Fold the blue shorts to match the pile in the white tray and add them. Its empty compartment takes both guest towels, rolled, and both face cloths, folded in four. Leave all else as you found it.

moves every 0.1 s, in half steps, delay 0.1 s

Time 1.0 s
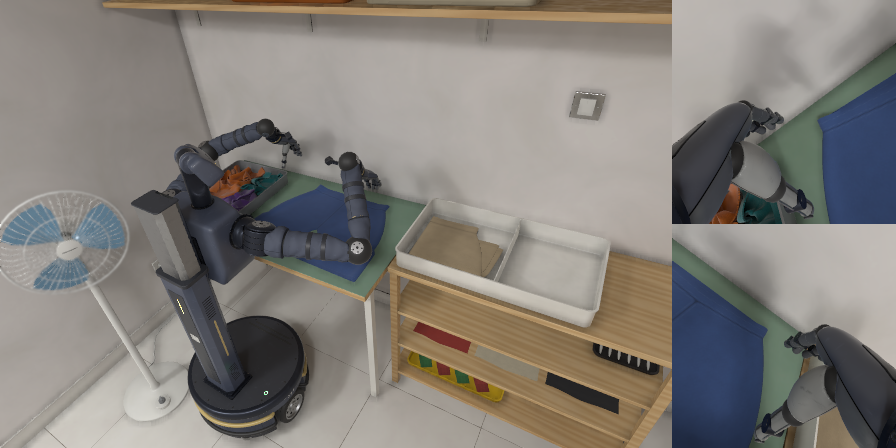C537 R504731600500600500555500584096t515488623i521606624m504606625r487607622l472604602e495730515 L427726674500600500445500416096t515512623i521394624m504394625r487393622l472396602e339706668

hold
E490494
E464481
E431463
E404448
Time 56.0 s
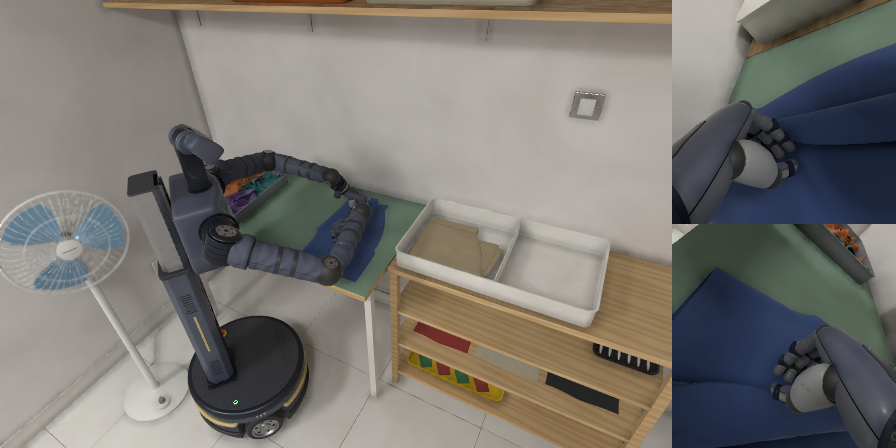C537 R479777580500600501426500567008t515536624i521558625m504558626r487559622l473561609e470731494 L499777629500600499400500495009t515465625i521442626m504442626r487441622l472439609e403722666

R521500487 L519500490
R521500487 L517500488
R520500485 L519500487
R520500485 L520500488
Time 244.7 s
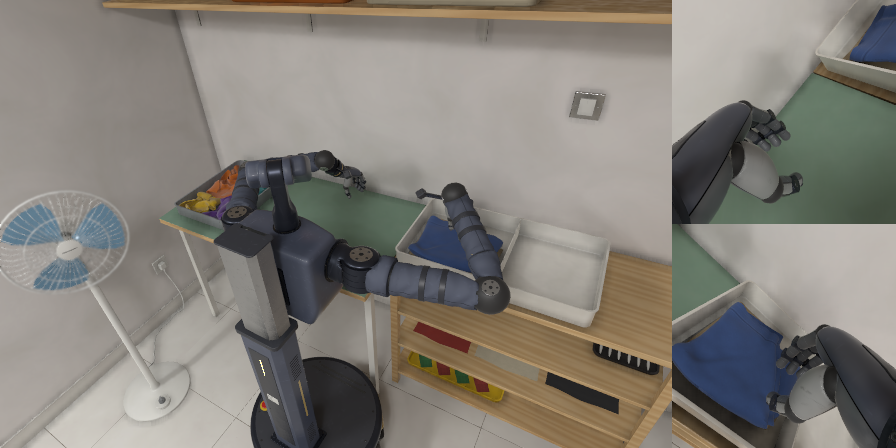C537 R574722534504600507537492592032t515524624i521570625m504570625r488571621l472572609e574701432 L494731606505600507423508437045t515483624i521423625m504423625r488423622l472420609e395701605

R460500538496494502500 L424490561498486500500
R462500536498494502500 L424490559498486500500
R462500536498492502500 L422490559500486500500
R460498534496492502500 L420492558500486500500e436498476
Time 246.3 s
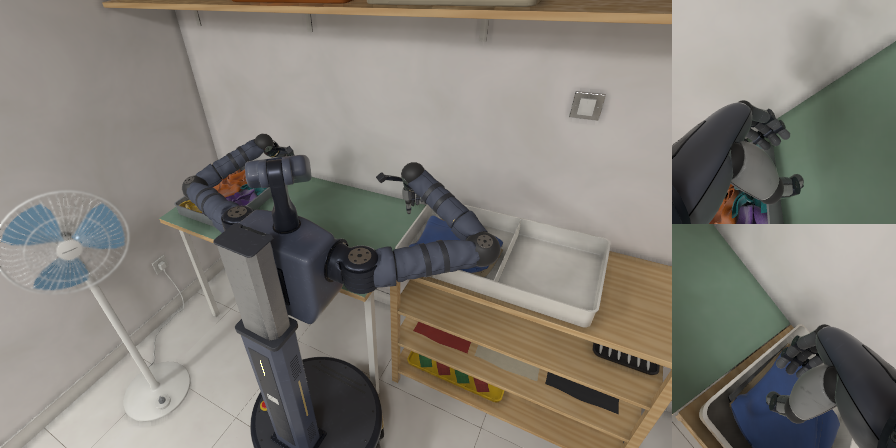C537 R542722560500600500518500598032t515524624i521570625m504570625r488571621l472572609e579698470 L424727654500599511458510410047t515484624i521422625m504422625r488422622l472420609e347702584

R466498515502494500500 L408506533506484503500
R466500515502494500500 L407506531504484504500
R467500513500494500500 L409506529504486504500
R469500511500494500500 L407508529504486504500
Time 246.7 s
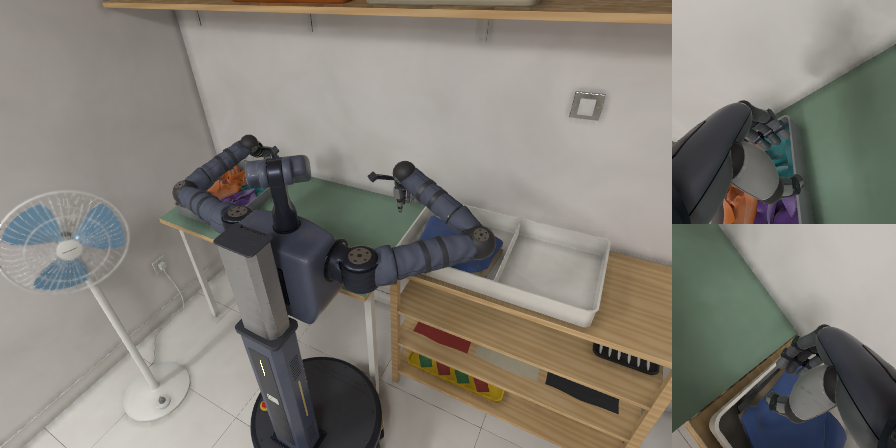C537 R533722564500600501513499599032t515524624i521570625m504570625r488571621l472572609e578697479 L401729662496599514470512405047t515484624i521422625m504422625r488422622l472420609e339702576

R469498511500494502500 L405508527504484502500
R467500509500494502500 L403508525504484502500
R469500507500494500500 L407510523504486504500
R476500504 L426510517504488502500
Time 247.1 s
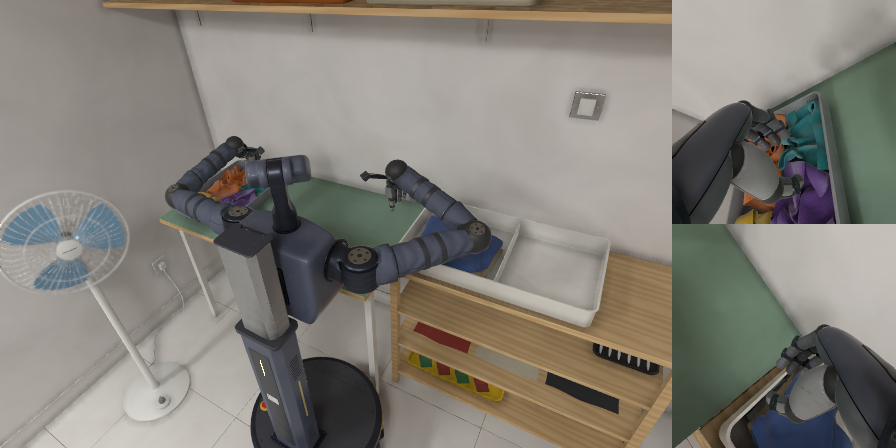C537 R527722566500600500509500600032t515524624i521570625m504570625r488571621l472572609e577697483 L383730668493599515479514403047t515484624i521422625m504422625r488422622l472420609e336701572

R484500502500496500500 L449506511502490502500
L473502505
hold
hold
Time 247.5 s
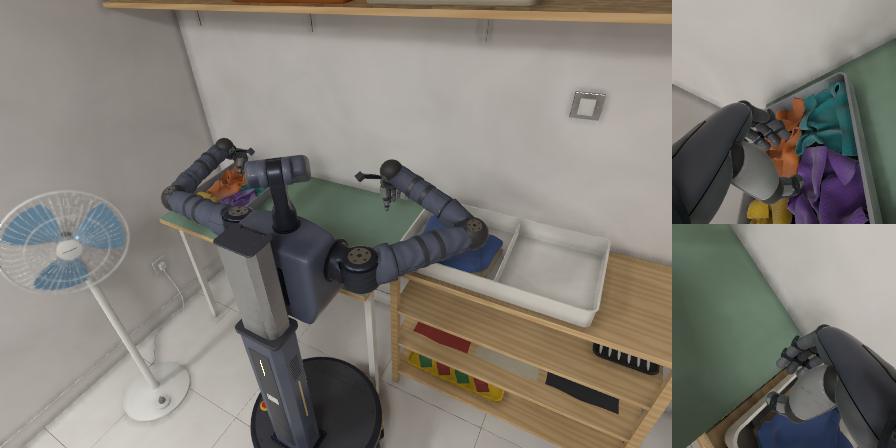C537 R524722566500600500506500600032t515524624i521570625m504570625r488571621l472572609e576697485 L371732671490598516485515402047t515484624i521422625m504422625r488422622l472420609e334701569

hold
hold
hold
L502500498
hold
